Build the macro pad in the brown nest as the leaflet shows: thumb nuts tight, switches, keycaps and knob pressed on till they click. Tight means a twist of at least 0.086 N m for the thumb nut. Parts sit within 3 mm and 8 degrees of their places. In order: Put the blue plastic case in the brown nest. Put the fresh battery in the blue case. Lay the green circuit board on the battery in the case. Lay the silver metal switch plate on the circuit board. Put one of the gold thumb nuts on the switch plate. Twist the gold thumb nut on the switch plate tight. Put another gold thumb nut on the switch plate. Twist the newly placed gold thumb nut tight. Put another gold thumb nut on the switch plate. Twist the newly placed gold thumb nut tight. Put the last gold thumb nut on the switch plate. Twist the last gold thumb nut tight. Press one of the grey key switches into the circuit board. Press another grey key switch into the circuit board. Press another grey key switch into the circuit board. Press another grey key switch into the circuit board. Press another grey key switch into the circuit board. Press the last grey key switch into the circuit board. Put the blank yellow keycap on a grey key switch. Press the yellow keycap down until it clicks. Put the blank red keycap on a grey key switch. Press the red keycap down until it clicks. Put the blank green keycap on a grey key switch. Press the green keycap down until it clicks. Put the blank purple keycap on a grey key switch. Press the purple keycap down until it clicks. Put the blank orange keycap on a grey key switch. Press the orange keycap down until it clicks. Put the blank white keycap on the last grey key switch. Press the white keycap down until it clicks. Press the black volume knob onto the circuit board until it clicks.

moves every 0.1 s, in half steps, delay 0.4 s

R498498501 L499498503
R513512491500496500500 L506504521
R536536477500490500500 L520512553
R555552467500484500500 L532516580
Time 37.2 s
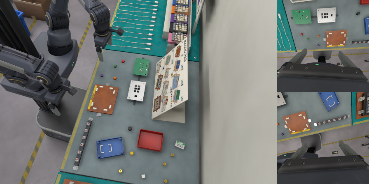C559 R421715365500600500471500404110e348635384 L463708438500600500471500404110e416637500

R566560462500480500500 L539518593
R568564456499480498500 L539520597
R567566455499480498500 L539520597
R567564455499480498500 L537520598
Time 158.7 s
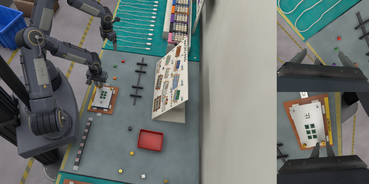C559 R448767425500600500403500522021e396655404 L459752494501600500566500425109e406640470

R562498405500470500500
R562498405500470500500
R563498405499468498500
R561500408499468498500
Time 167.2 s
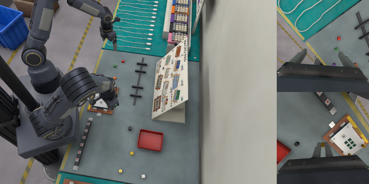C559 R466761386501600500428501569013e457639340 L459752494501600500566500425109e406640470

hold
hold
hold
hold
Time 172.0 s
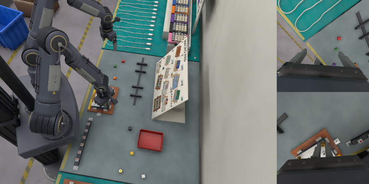C559 R460771393500600501429500429013e423644392 L459752494501600500566500425109e406640470

R499500498500570500508
R499500498500524500500
hold
R498500496
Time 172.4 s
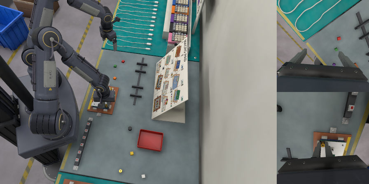C559 R460771393500600500400500510013e413650401 L459752494501600500566500425109e406640470

hold
R499500498500500500500
hold
hold
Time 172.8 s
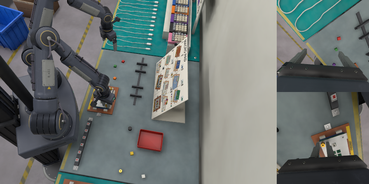C559 R460771393500600500409500541021e411653403 L459752494501600500566500425109e406640470

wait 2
R498498496500450500500
R498498496500400500500e530476476
R499500498500384500500
R499500498500384500500
R499498498500380500500
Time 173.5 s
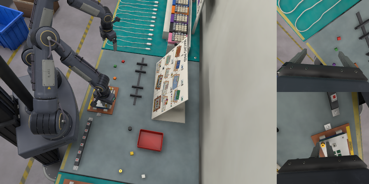C559 R460772393500600500409500540021e411653403 L459752494501600500566500425109e406640470

R499498498500378500500
R499498498500380500500
R499500498500382500500
R499500498500382500500
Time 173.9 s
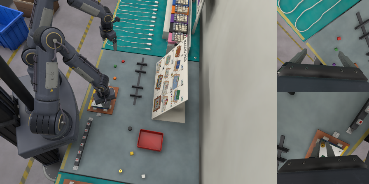C559 R460772393500600500412500452021e418647396 L459752494501600500566500425109e406640470

R499498498500382500500e534490469
R499498498500382500500
R498500496500382500500
R498500496500382500500
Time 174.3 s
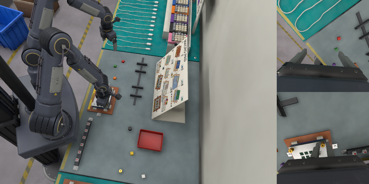C559 R460772393500600500484500401021e428642387 L459752494501600500566500425109e406640470

R499498498500382500500
R497498499498384501500
R499498498500382500500
R499500498500382500500
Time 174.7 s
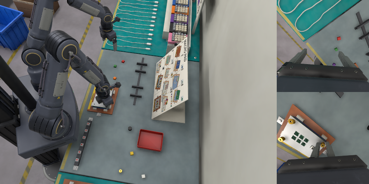C559 R460772393500600500558500419021e436640380 L459752494501600500566500425109e406640470

R499500498500384500500
R499500498500382500500e526504476
R499498498500382500500
R499498498500382500500
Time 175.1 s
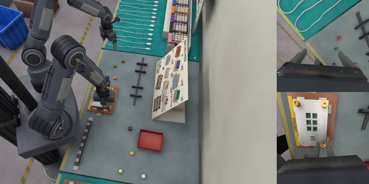C559 R460772393500600500600500506021e443639373 L459752494501600500566500425109e406640470

R499498498500382500500
R499500498500380500500
R499500498500380500500
R499500498502382499500e529512469
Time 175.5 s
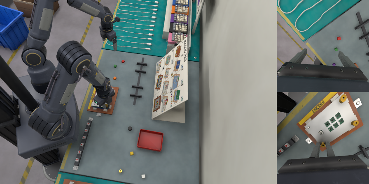C559 R460772393500600499558501581021e449640368 L459752494501600500566500425109e406640470

R499498498502384499500
R497498499500384500500
R499500498500390500479
R499500498500430500500
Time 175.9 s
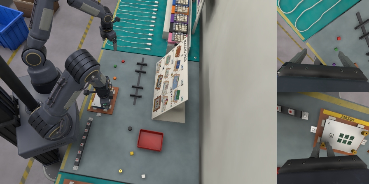C559 R460772393500600499471501596021e456642360 L459752494501600500566500425109e406640470

hold
hold
hold
R499500498500500500500
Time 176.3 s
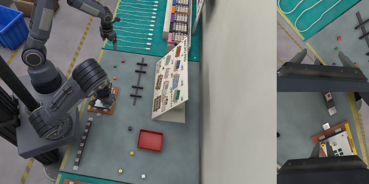C559 R460772393501600500410500545021e462645354 L459752494501600500566500425109e406640470

hold
hold
R499500498500550500500e486492516
R499500498500600500500
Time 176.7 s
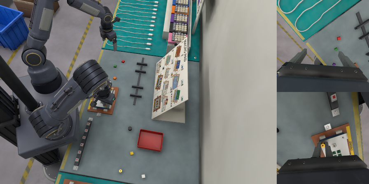C559 R460772393501600500409500541013e463646353 L459752494501600500566500425109e406640470

R499500498500616500500
R499500498500620500500
R499500498500618500500e467486537
R499500498500620500500
R499500498500616500500
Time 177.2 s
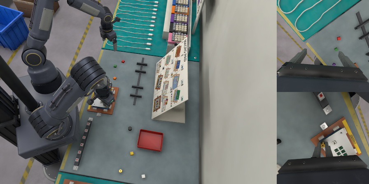C559 R460772393500600500429500570013e460644355 L459752494501600500566500425109e406641470

R498500496499616498500
R498500496499620498500
R498500496500618500500
R498500496500618500500
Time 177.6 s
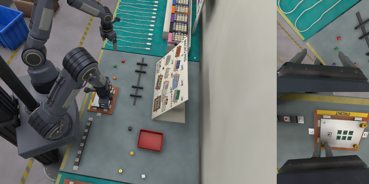C559 R460772393500600500512500599013e453641363 L459752494501600500566500425109e406640469

R498500496500616500500
R498500496500620500500e468500534
R498500496500618500500
R498500496500618500500
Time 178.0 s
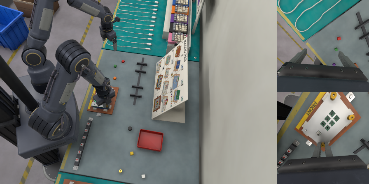C559 R460772393500600500585500553013e447639369 L459752494501600500566500425109e406640470

R498500496500620500500
R496500497500618500500
R496500497500618500500
R496500497501618502500e463510537
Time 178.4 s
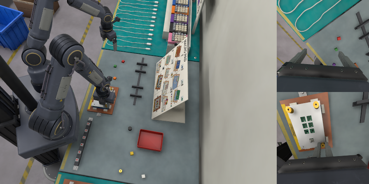C559 R460772393500600500595500467013e440639376 L459752494501600500566500425109e406640470

R498500496501618502500
R498500496500618500500
R498500496500618500500
R498500496500618500500
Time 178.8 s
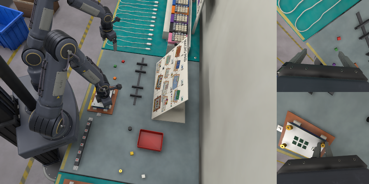C559 R460772393501600500533500406013e433640382 L459752494501600500566500425109e406640470

R499500498500620500500
R499500498500618500500
R499500498500618500500
R499500498500616500500e455536543
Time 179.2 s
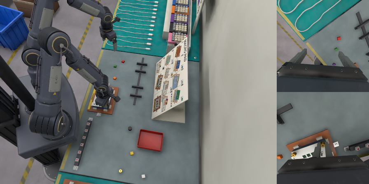C559 R460772393500600500447500415013e425643390 L459752494501600500566500425109e406640469

R499500498500610500510
R499500498499568498508
hold
hold
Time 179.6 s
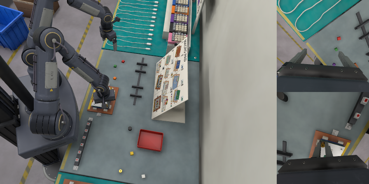C559 R460772393500600501401500489013e416648398 L459752494501600500566500425109e406641469

hold
hold
hold
hold
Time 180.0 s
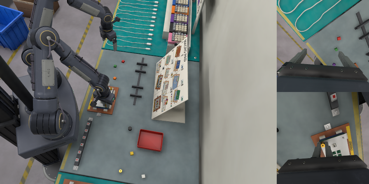C559 R460772393501600500409501541020e410653403 L459752494501600500566500425109e406640470

R498498496500450500500
R498498496498400501500
R499500498498382501500
R499500498500382500500e541472466
R499498498501380502500
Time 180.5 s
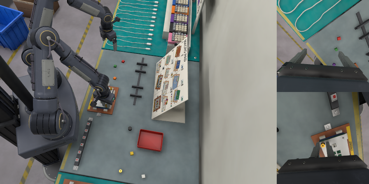C559 R460772393501600500407501536021e410653403 L459752494501600500566500425109e406640470

R499498498501382502500
R499498498500380500500
R499500498500382500500
R499500498500382500500
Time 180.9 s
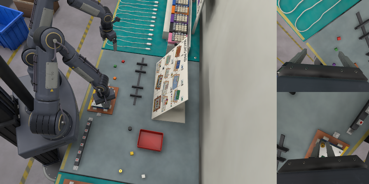C559 R460772393500600500412500452021e418647396 L459752494501600500566500425109e406640470

R499498498500380500500
R498498496500380500500e528492472
R499500498500384500500
R499500498500384500500
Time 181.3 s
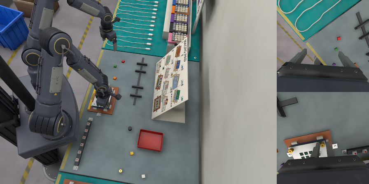C559 R460772393500600500483500401021e428642388 L459752494501600500566500425109e406640470

R499498498500382500500
R498498496500382500500
R499498498499380498500
R499500498499384498500
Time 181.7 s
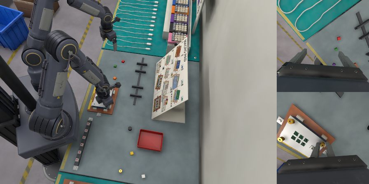C559 R460772393500600500567500426021e435640381 L459752494501600500566500425109e406641470

R497500499500384500500
R499500498500382500500
R499498498500384500500
R499498498500384500500
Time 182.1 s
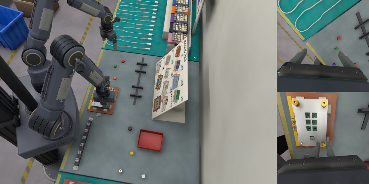C559 R460772393501600500600499506021e442639374 L459752494501600500566500425109e406640470

R499498498500380500500e529508474
R499500498500382500500
R499500498500384500500
R499500498500380500500
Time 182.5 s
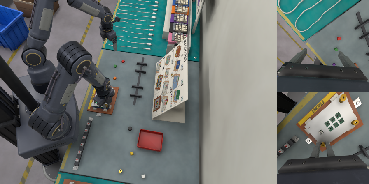C559 R460772393500600500558500582021e449640367 L459752494501600500566500425109e406640470

R499498498500380500500
R499498498500382500500
R499498498500392500479e525514474
R499500498500432500500
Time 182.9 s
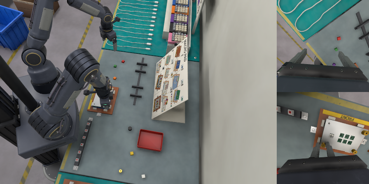C559 R460772393500600500472500596021e456642361 L459752494501600500566500425109e406640470

R497500499
hold
hold
hold
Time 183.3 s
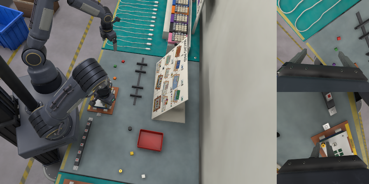C559 R460772393500600500410500544021e462645354 L459752494501600500566500425109e406640470

hold
hold
R499500498502548499500
R499500498502596499500
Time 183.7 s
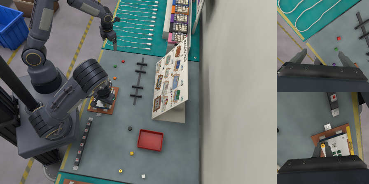C559 R460772393500600500409500541013e463645353 L459752494501600500566500425109e406640470

R499500498500612500500
R499500498500616500500
R499500498500618500500
R499500498500618500500e466488538
R499500498500616500500
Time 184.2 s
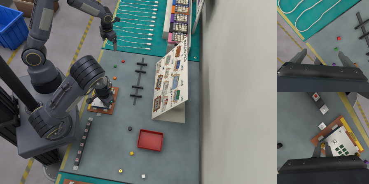C559 R460772393500600500436500577013e460644356 L459752494501600500566500425109e406640470

R499500498500616500500
R498500496499614498500
R498500496499614498500
R498500496500616500500
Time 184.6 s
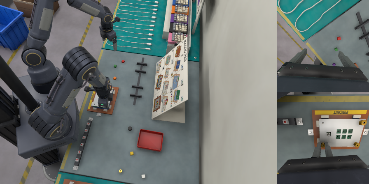C559 R460772393500600500519500598013e454641362 L459752494501600500566500425109e406640470

R498500496500614500500
R498500496500614500500
R497500495500616500500
R497500495500616500500e467502533
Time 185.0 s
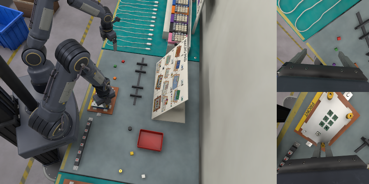C559 R460772393501600500587499549013e447639369 L459752494501600500566500425109e406640470

R497500495501614502500
R495500496499618503500
R495500496498616501500
R495500496500616500500
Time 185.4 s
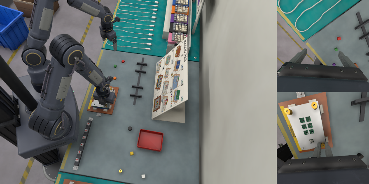C559 R460772393501600500594499465013e441639375 L459752494501600500566500425109e406640470

R496500497500612500500
R496500497500614500500e462514540
R496500497500614500500
R496500497500612500500
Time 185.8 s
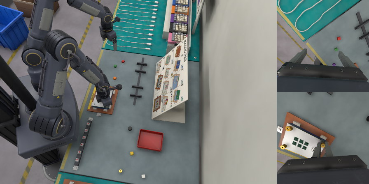C559 R460772393500600500532500405013e434640382 L459752494501600500566500425109e406640470

R496500497500614500500e458524542
R497500499500614500500
R497500499500614500500
R499500498500616500500e458532537
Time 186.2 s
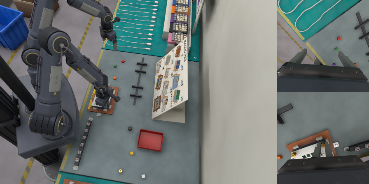C559 R460772393500600500448500415013e426643389 L459752494501600500566500425109e406640470

R499500498500614500500
R499500498500616500500
R499500498500614500500e465534533
R498500496499614498500
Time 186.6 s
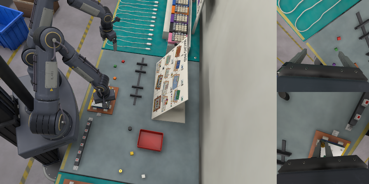C559 R460772393500600500401500484013e417648398 L459752494501600500566500425109e406640470

R498500496499608498510
R501500497500570500508
R501500497
hold
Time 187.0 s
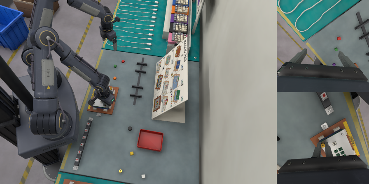C559 R460772393500600500424500565013e409655405 L459752494501600500566500425109e406640470

hold
hold
hold
hold
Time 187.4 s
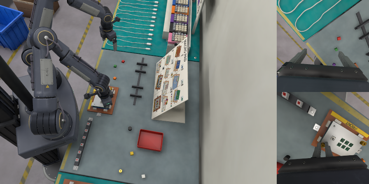C559 R460772393500600500457500590017e406659408 L459752494501600500566500425109e406640470

R499498498500452500500e506492495
R499498498500404500500
R498500496500386500500
R498500496502384499500e531468473
R499498498502382499500
R499498498500384500500
